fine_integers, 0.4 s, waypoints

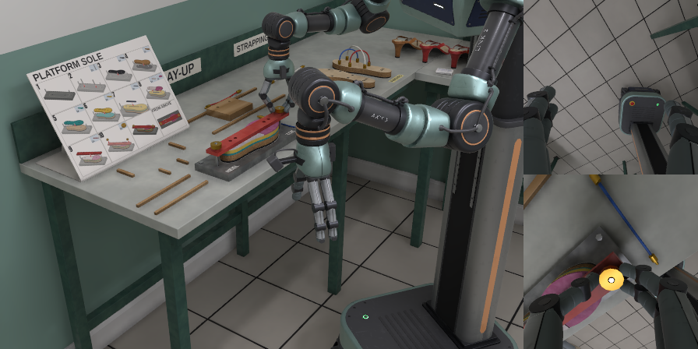R 342 -368 889, -1 0 -100, -100 2 1, 23, tips 0 -22 146, 12 18 147, -12 18 148. L 527 334 972, 0 0 -100, 0 -100 0, 126, tips 0 75 145, 12 -74 147, -12 -74 147. Base. Camera 913 1260 1584, -27 -84 -47, -95 31 -2
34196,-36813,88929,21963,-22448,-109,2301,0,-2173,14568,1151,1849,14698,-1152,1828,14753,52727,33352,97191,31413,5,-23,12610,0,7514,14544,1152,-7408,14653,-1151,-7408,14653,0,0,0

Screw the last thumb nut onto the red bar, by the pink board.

34134,-37003,88929,11270,-29336,-131,639,0,-873,14168,1152,1144,14490,-1152,1118,14483,52787,33411,97141,31410,6,-13,12610,0,7515,14544,1151,-7410,14652,-1152,-7410,14652,-24,-15,-2
